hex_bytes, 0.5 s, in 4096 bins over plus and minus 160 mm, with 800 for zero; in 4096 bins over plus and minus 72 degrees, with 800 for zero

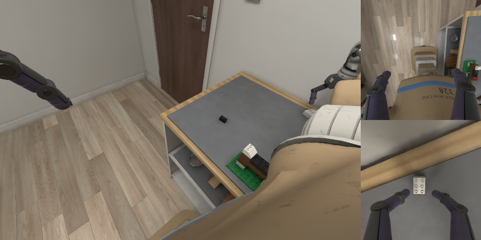R 599 443 477, 0 100 0, 26 0 -96, 47, tips 0 -32 146, 0 32 147. L -200 112 88, 0 100 0, 79 0 62, 126, tips 0 75 146, 0 -74 147. Base. Head -38 48. Camera 511, 0 74 67, 100 0 0

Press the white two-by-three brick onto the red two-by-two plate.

7B77C69497FD7FE7DCA088008008008008008008027FE801800800800000800800800800800800800800800800800
